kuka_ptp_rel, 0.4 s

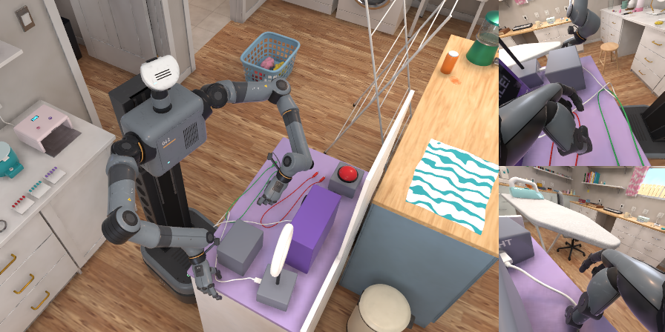R joints 85 61 -120 114 -157 63 -16, 519 -227 865, 36 25 -90, 64 -77 4, 46, tips 19 3 121, 27 88 122, 6 44 75, -13 40 67. L joints 40 72 -58 100 -69 64 142, 411 162 952, -43 2 -90, -34 92 18, 16, tips 17 -24 107, 26 -69 109, 6 -44 75, -13 -40 67. Torso joints 726. Base. Camera 1041 -643 2421, -41 47 -78, 75 67 1

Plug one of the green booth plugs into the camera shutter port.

R: PTP_REL {A1 1.50, A2 1.99, A3 -0.25, A4 1.79, A5 0.68, A6 -0.12, A7 -0.96}
R: GRIP(49.9)
R: SET_thumb({thumb_x -1.5, thumb_y 2.6, thumb_z -0.7})
L: PTP_REL {A1 1.06, A2 1.49, A3 -0.23, A4 -0.85, A5 -0.10, A6 8.77, A7 -14.15}
L: GRIP(15.9)
SET_base({forward 0.0, left 0.0, turn_left 0.08})
